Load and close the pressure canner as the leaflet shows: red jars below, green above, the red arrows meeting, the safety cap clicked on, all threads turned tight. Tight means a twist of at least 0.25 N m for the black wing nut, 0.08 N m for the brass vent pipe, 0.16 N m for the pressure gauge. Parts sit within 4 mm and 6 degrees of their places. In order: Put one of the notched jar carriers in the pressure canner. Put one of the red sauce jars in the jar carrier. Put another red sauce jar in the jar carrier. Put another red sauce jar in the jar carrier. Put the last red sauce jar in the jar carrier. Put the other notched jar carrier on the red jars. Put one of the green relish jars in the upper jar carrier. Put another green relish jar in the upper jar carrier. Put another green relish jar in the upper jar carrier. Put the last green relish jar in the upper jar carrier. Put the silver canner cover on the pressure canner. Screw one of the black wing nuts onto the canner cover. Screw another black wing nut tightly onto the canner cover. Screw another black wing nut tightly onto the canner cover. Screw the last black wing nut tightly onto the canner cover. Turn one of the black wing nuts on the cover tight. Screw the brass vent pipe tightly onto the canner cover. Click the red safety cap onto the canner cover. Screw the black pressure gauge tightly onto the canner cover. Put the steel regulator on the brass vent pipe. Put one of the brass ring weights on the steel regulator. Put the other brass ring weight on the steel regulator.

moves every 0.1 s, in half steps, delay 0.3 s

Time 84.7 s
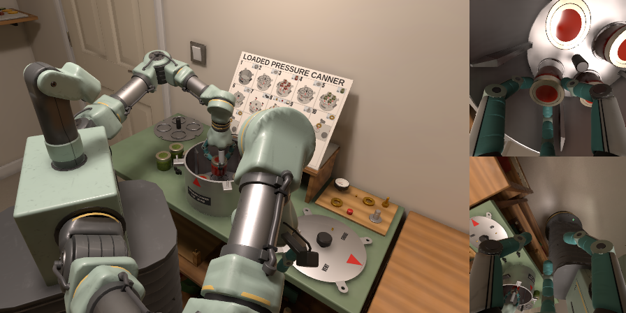C536 R509613331500600500400500496059t500462646i532519646m468519646e487585272 L486672484497599513516514402050t500532646i529483646m471483646e432600516

hold
hold
hold
Li462521478m538521477
L498498501
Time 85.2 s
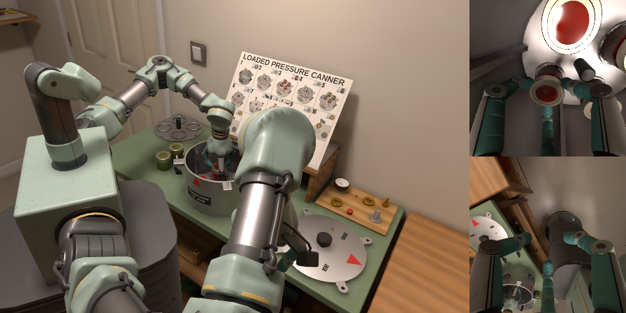C536 R509613331500600500400500496059t500462646i532519646m468519646e487585272 L486678483498599513516513402050t500532646i529483646m471483646e433604517

hold
L497498499
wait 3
Lt500477491i470517485m530517485
L498498501500502500500t500492498i489506497m511506497
Lt500501500i501500500m499500500
L498494501500500500500t500502500i501499500m498499500
L498480501t500503500i502499500m498499500
L498460501
L497442499i501499500m499499500
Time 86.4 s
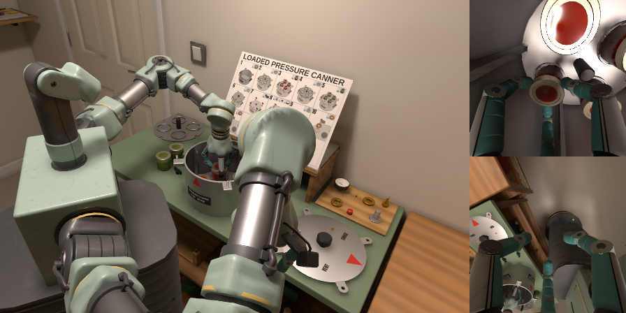C536 R509613331500600500400500496059t500462646i532519646m468519646e487585272 L486678483498599513515513402053t500533646i531482646m470482646e433604517

L497430499500498500500t500502500
L497410499500496500500t500502500i501500500m499500500
L494390502497492499500t500502500m499500500
L479382513497490499500
L458390529496488500500
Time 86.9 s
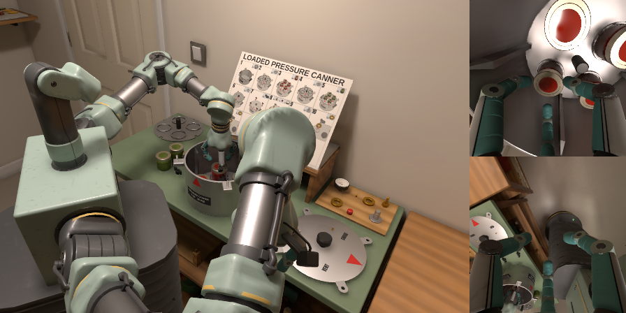C536 R509613331500600500400500496059t500462646i532519646m468519646e487585272 L486671483498599513516513402058t500536646i533480646m468480646e431600517

L430418551496488500500t500501500
L410448571496488500500
L401474583496488500500
L403488593497486499500
L414504599497486499500
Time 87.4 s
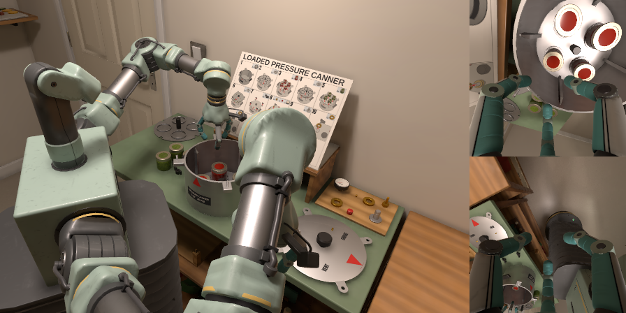C536 R509613331500600500400500496059t500462646i532519646m468519646e487585272 L481649487498599511523511403060t500538646i533481646m467481646e421589517

L425516606497486499500
L437530612497486499500
L444536615497488499500
L450542617497488499500
L452544616497488499500
